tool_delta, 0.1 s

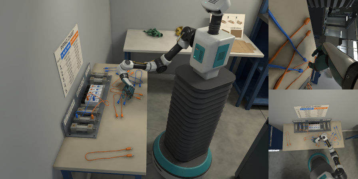R -42 959 1136, -32 60 -73, 91 0 -41, 13, tips 15 27 124, 15 67 126, 6 43 75, -10 40 66, -21 39 60. Base. Camera 1864, 1 61 79, 100 -2 0

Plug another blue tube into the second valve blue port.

R500499500500500499501t500500500i500500500m500500500r500500500l500500500 B500500500
